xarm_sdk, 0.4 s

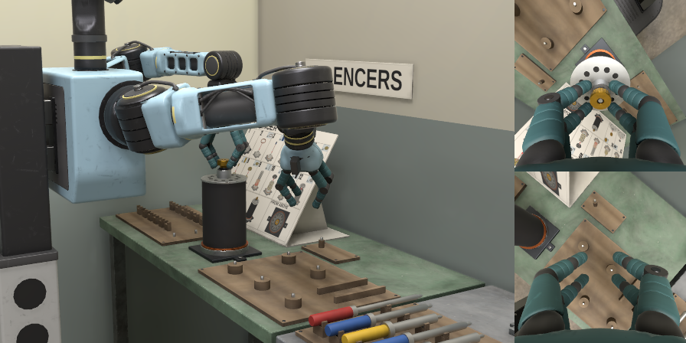R 462 -132 166, 32 27 -91, 64 -77 -1, 34, tips 19 -25 131, 19 25 131, -19 25 131, -19 -25 131. L 395 109 210, 0 0 -100, -73 68 0, 22, tips 19 19 131, 19 -19 131, -19 -19 131, -19 19 131. Base. Camera -391 -1379 502, 50 85 -18, 86 -51 0
right.set_servo_cartesian([462.0, -131.9, 166.0, -179.4, -24.7, 39.4])
right.set_gripper_position(256)
right.move_thumb(18.5, -24.8, 131.1)
right.move_index(18.6, 25.0, 131.2)
right.move_middle(-18.6, 24.9, 130.8)
right.move_ring(-18.6, -25.3, 131.2)
left.set_servo_cartesian([394.9, 109.4, 210.5, 179.9, -0.1, -132.8])
left.set_gripper_position(169)
left.move_thumb(18.8, 19.1, 131.2)
left.move_index(18.6, -19.2, 131.2)
left.move_middle(-18.6, -19.3, 131.0)
left.move_ring(-18.6, 19.2, 131.2)
base.move(0.0, 0.0, 0.0)

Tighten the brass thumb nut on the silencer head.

right.set_servo_cartesian([462.0, -132.0, 165.9, -179.4, -24.7, 39.4])
right.set_gripper_position(257)
right.move_index(18.6, 25.7, 131.1)
right.move_middle(-18.6, 25.9, 130.7)
right.move_ring(-18.6, -25.4, 131.1)
left.set_servo_cartesian([393.9, 109.3, 210.5, 179.8, -0.1, -72.9])
left.set_gripper_position(167)
left.move_thumb(18.7, 19.8, 130.4)
left.move_index(18.6, -19.4, 131.3)
left.move_middle(-18.6, -19.2, 131.0)
left.move_ring(-18.6, 19.1, 131.2)
